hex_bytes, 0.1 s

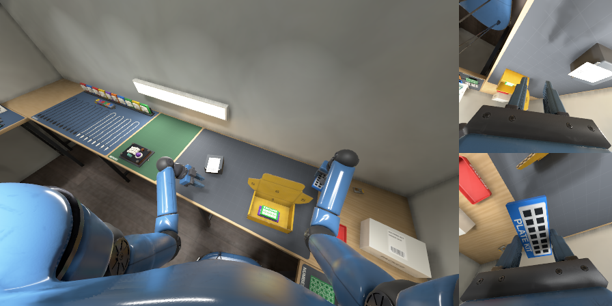R 481 694 389, 14 98 17, -78 0 63, 57. L -153 747 393, 61 79 3, -6 2 100, 34. Base. Camera 925, 0 78 62, 100 0 0

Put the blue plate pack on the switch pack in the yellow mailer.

8008008008008008006AF800800800800800800A397ED8007E3
